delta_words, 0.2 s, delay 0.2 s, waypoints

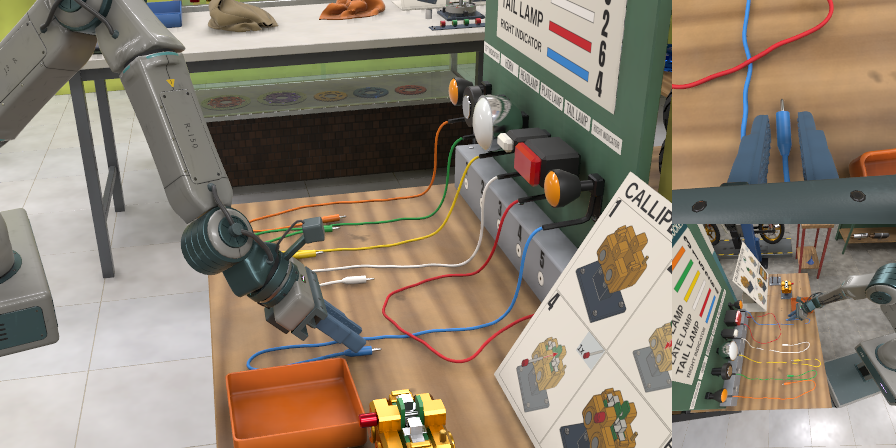R 1 607 931, 72 69 9, 15 -2 -99, 20. Camera 639, -1 43 90, 100 3 0

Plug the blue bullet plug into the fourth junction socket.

R down 16 tipaway 0
